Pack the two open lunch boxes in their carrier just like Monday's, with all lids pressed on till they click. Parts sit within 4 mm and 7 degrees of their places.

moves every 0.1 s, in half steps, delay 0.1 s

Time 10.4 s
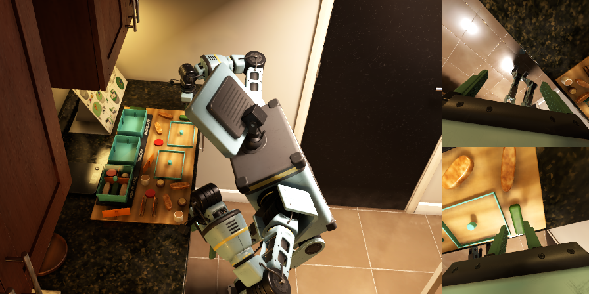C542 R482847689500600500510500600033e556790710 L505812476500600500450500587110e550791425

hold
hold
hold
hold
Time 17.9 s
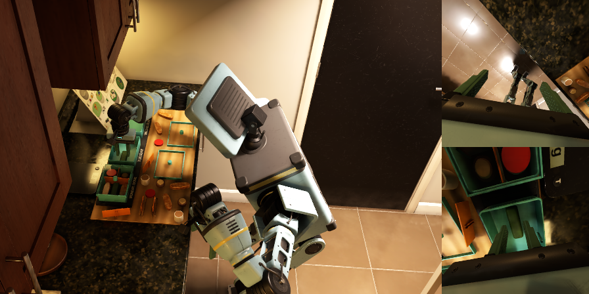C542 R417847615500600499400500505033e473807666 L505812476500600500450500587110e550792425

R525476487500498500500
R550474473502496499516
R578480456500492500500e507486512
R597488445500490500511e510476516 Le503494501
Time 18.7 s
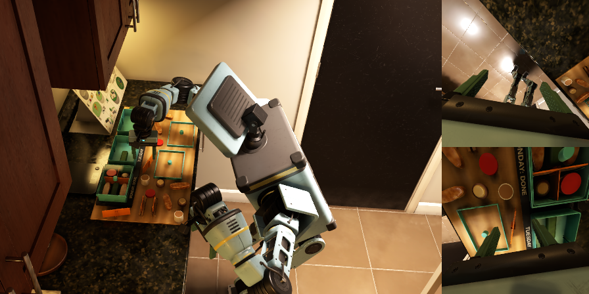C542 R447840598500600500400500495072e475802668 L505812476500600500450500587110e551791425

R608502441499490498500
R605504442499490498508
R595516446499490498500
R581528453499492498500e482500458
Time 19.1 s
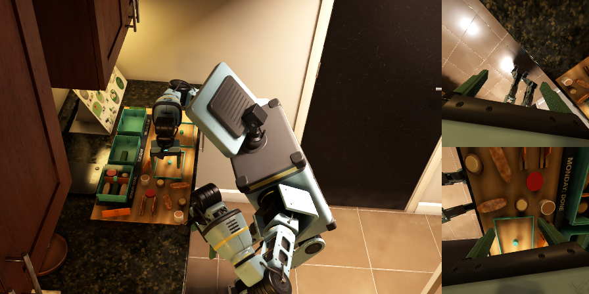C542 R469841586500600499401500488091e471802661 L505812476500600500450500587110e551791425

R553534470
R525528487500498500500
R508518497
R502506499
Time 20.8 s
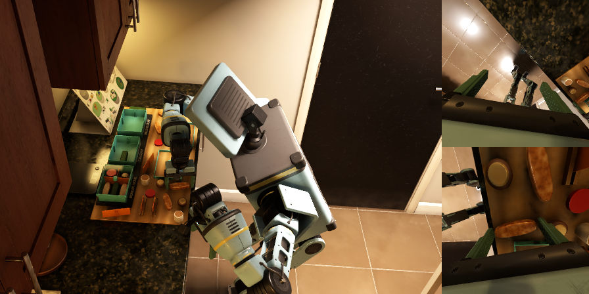C542 R479858579500600500401500485091e469809656 L505812476500600500450500587110e550791425

R500500500500500500500
R500500500500500500497
hold
R500500500500500500497
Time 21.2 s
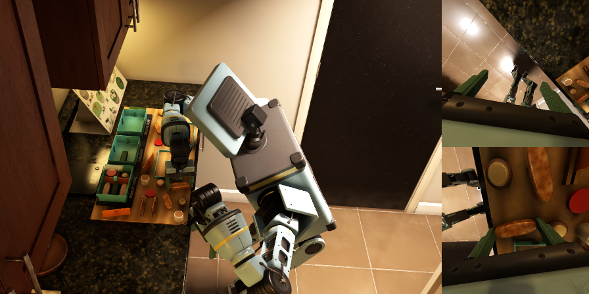C542 R479859579501600499401500485084e469810656 L505812476500600500450500587110e550791425

hold
R500500500500500500497
hold
hold
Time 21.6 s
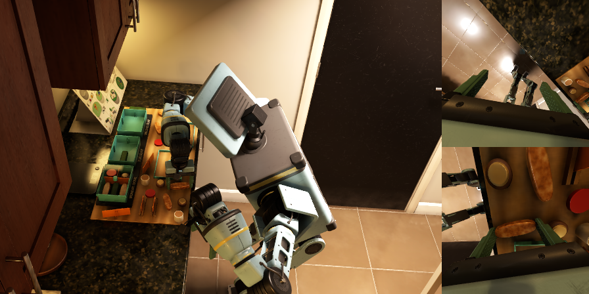C542 R479859579501600499401500485079e469810656 L505812476500600500450500587110e550791425

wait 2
R500472500
R496444501501502502500
R481430511501518502500
R465432526500536500500
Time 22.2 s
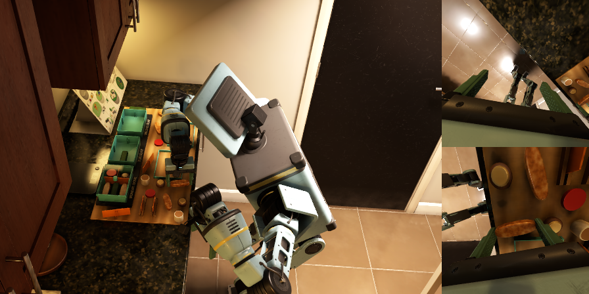C542 R478851580500600499401500487080e469804657 L505812476500600500450500587110e550791425

R445450542500552500500
R433472550500564500500e522482547
R428490552502570499500e522490547
R426496553500570500500e520494537
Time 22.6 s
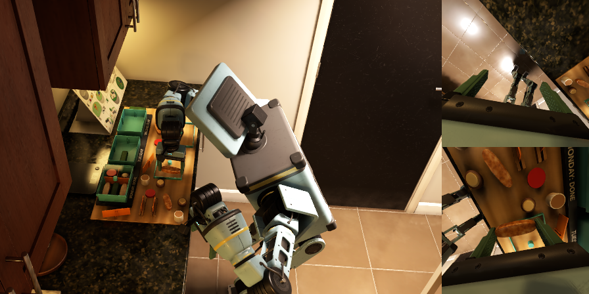C542 R466842589500600499404500528080e474800666 L505812476500600500450500587110e550791425

R426500553500570500500
R428500552500570500500
R428500552500570500500
R428500552500570500500
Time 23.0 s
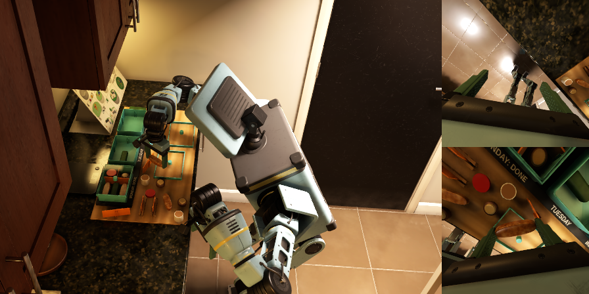C542 R450841600500600499431501573080e477801672 L505812476500600500450500587110e550791425

R426500553500570500500
R427502550500568500500
R431504549500564500500
R437508544501558502500
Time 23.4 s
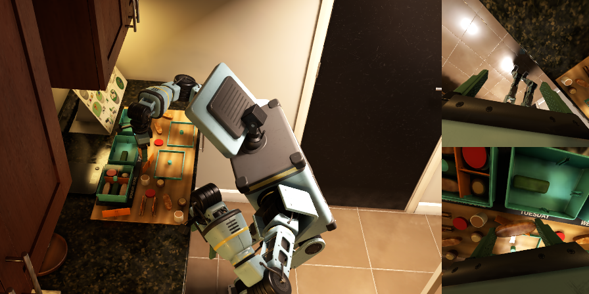C542 R434842612501600499476501597080e478802674 L505812476500600500450500587110e550791425

R455512534501544502500
R473514520500526500500e500498500
R488510509500512500500
hold
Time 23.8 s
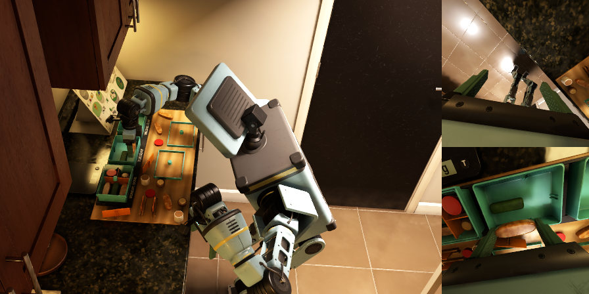C542 R426845618501600499505501600080e478802674 L505812476500600500450500587110e550791425

hold
hold
R499512498
R499526498502498499500
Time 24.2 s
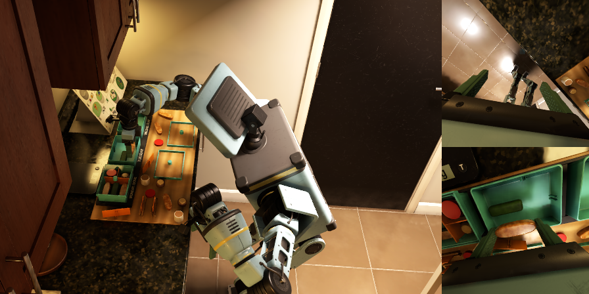C542 R426846618500600499505501600080e478802674 L505812476500600500450500587110e550791425

R499542498
R501550497
R502544499
R500526500
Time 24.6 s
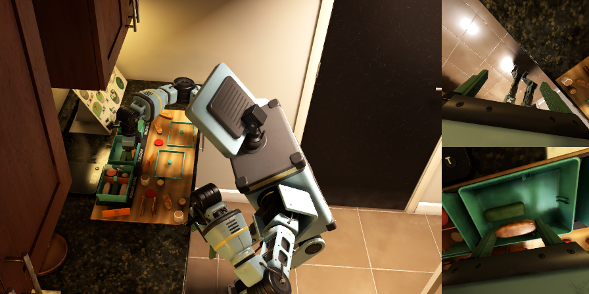C542 R426855618501600500504500600080e478806674 L505812476500600500450500587110e550791425

R500512500
hold
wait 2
R500500500500500500506
hold
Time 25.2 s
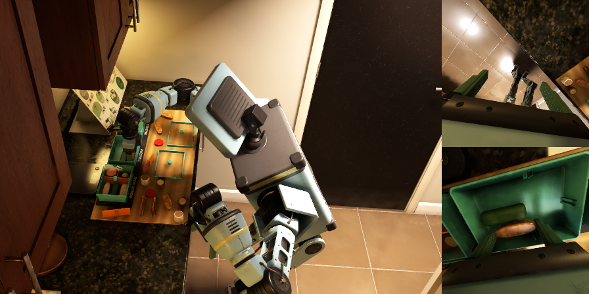C542 R426857618501600500504500600080e478807674 L505812476500600500450500587110e550791425

hold
hold
R500496500494500500500
R500490500485500501500
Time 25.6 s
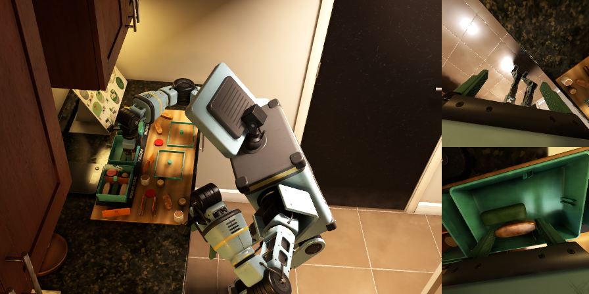C542 R426857618501600500504500600086e478807675 L505812476500600500450500587110e550791425

R500486500479500501500
R500484500479500501500
R500488496483500500495
R499494492
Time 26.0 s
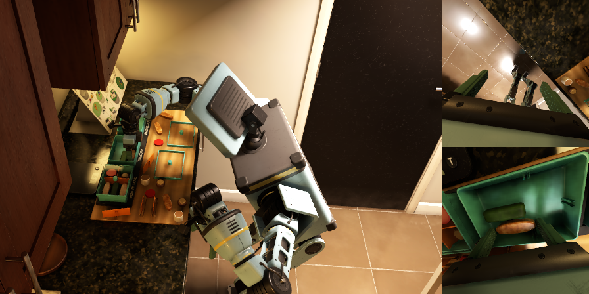C542 R426854618500599486504514599086e481808679 L505812476500600500450500587110e550791425

R500500489498500501489
R500502489
R500502494
hold
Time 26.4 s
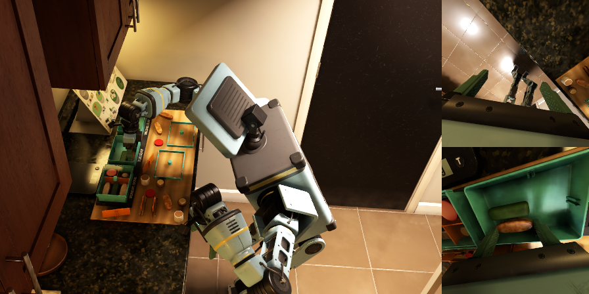C542 R426853616499599484504516599074e481808678 L505812476500600500450500587110e550791425

hold
R501490502
R500478504
R500460504
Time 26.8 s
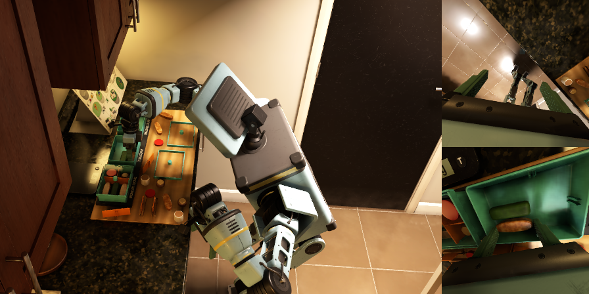C542 R426851616499599484504516599074e481807678 L505812476500600500450500587110e550791425

R504448499500500500503
R517452477502496499500
R534466453504492499505
R552482428506486500500e480482469
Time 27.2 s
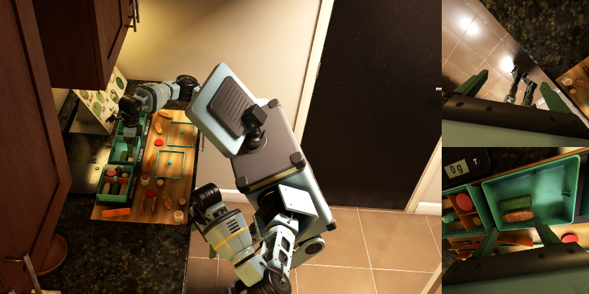C542 R429842611500599485502515599080e479804676 L505812476500600500450500587110e550791425

R565492410509484501503e477480461
R572498401509482501500
R572500401506482500503
R571502404506482500500
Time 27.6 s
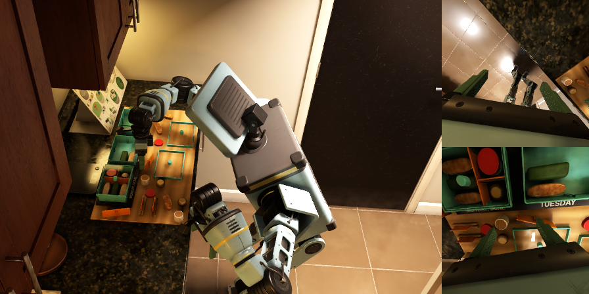C542 R444841591501600491489509599086e474800666 L505812476500600500450500587110e551791425

R571500404506482500504
R570500402507482502500
R570504402507482502500e475482409
R565510410507484502500
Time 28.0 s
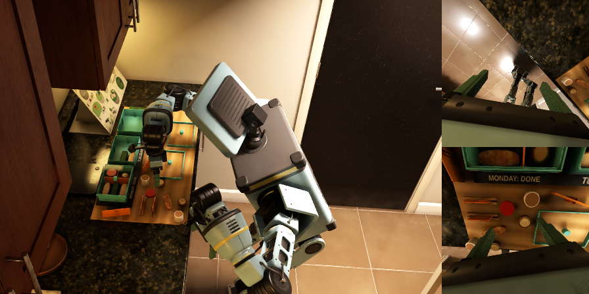C542 R459841570501600496476504597090e467798648 L505812476500600500450500587110e550791425

R556516422507486502503
R538520448
R520524473500496500500
R505518492
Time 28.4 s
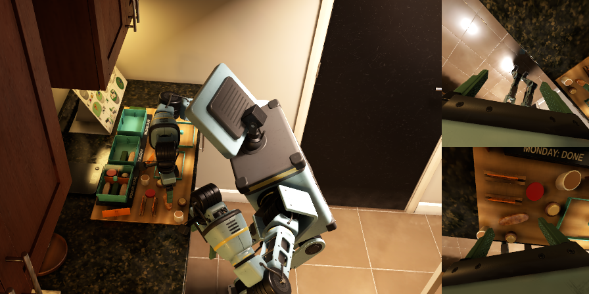C542 R468845557500600500469500595093e465798635 L505812476500600500450500587110e550791425

hold
R500500500
hold
R500500500
R500510500
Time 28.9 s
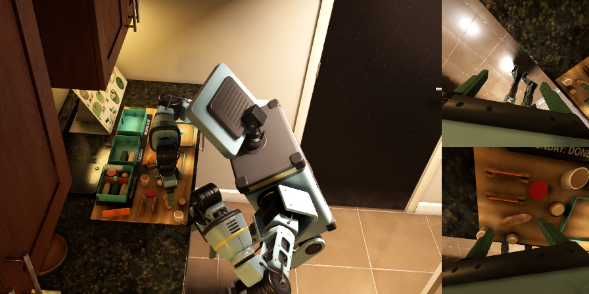C542 R468846557500600499469501595093e465798634 L505812476500600500450500587110e550791425

R502522499500502500500
R502542499
R502554499
R500548500
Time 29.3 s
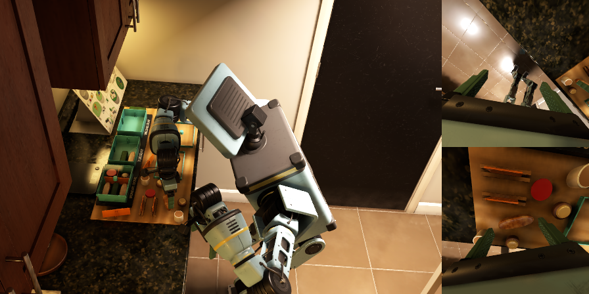C542 R468854557500600499470501595093e465803634 L505812476500600500450500587110e550791425

R500532500
hold
R500504500
R500500500
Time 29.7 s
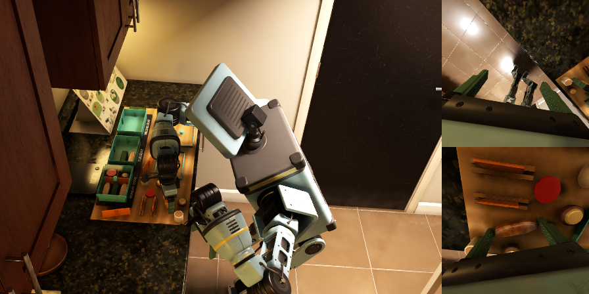C542 R468858557500600499470501595093e465805635 L505812476500600500450500587110e550791425

R500500500500500500497
hold
R500500500500500500497
hold
R500500500500500500497
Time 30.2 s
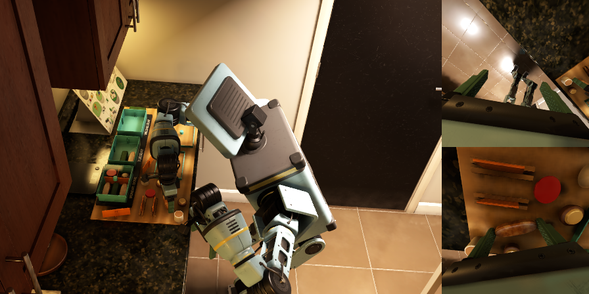C542 R468858557500600499470501595086e465805635 L505812476500600500450500587110e550791425

hold
R500500500500500500497
hold
hold
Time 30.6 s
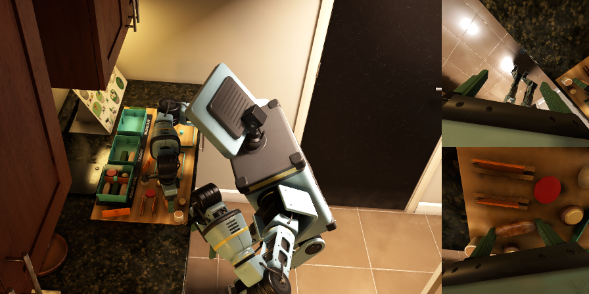C542 R468858557500600499470501595081e465805635 L505812476500600500450500587110e550791425

hold
R500500500500500500497
R500500500500500500496
R500500500500500500509
R500500500500500500497
R500500500500500500496
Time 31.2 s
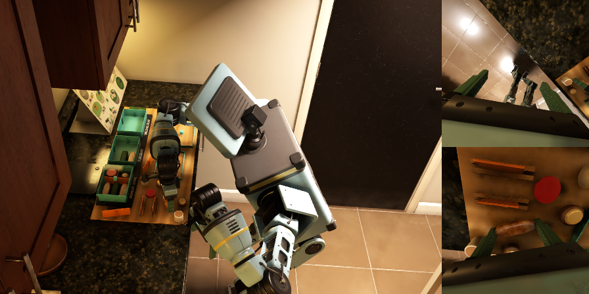C542 R468858557500600499470501595079e465805635 L505812476500600500450500587110e550791425

R500500500500500500509
R500500500500500500497
hold
R500500500500500500509
hold
R500498500
R500490500
R500476500
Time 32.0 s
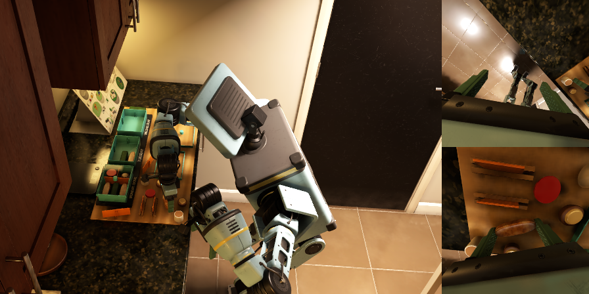C542 R468858557500600499470501595079e465805635 L505812476500600500450500587110e550791425

R500454500
R497436503
R479434523502504499500
R453444547502508499500
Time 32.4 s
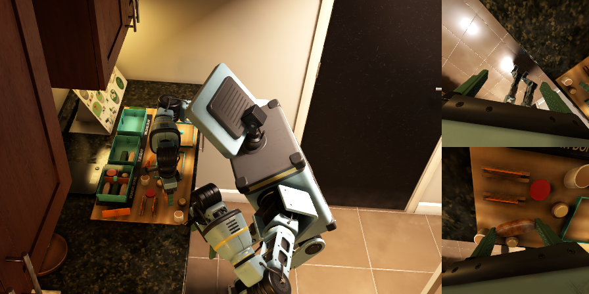C542 R466846559500600500471500596079e465799636 L505812476500600500450500587110e550791425

R429466573500512500500
R412484590500516500500e515494575
R404496599500516500500
R402498600500516500500
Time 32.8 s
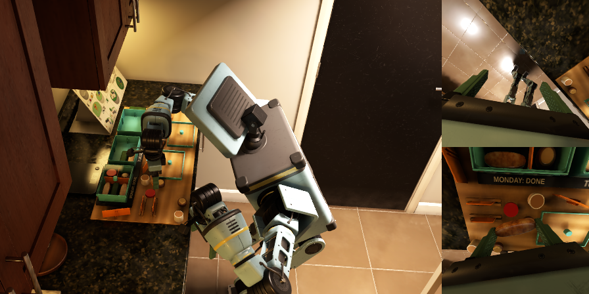C542 R449841577500600499481501598079e468797651 L505812476500600500450500587110e551790425

R402502600500516500500
R402500598501518502500
R402500598501518502500
R404500597500516500500
